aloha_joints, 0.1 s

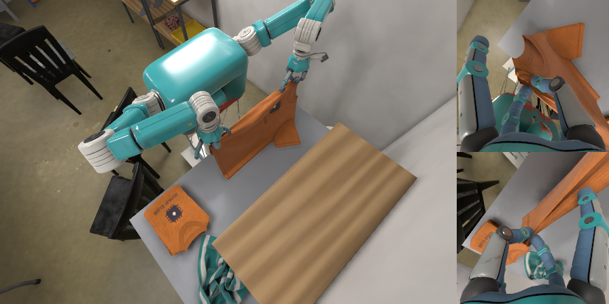R joints 125 67 -82 118 127 -91 76, 341 -173 249, 0 -1 -100, 100 0 0, 0, tips 0 -8 122, 76 0 122, 0 4 119, -76 0 122. L joints 114 82 -72 122 -55 99 69, 339 260 248, 0 0 -100, 100 2 0, 2, tips 0 6 123, 76 0 122, 0 -10 123, -76 0 122. Torso joints 322. Base. Camera 680 -334 949, -36 23 -90, 65 75 -7
[1.988, 1.438, -1.251, 2.131, -0.964, 1.724, 1.207, 0.02, 0.000, 0.006, 0.123, 0.076, 0.000, 0.122, 0.000, -0.010, 0.123, -0.076, 0.000, 0.122, 2.190, 1.175, -1.435, 2.063, 2.222, -1.588, 1.335, 0.00, 0.000, -0.008, 0.122, 0.076, 0.000, 0.122, 0.000, 0.004, 0.119, -0.076, 0.000, 0.122, 0.322, 0.000, 0.000, 0.000]

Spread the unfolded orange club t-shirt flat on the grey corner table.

[2.046, 1.445, -1.221, 2.109, -0.893, 1.783, 1.226, 0.00, 0.000, -0.023, 0.099, 0.076, 0.000, 0.122, 0.000, 0.027, 0.088, -0.075, 0.000, 0.122, 2.245, 1.187, -1.408, 2.047, 2.289, -1.638, 1.346, 0.00, 0.000, 0.017, 0.102, 0.076, 0.000, 0.121, 0.000, -0.025, 0.092, -0.076, 0.000, 0.122, 0.323, 0.000, 0.000, 0.000]
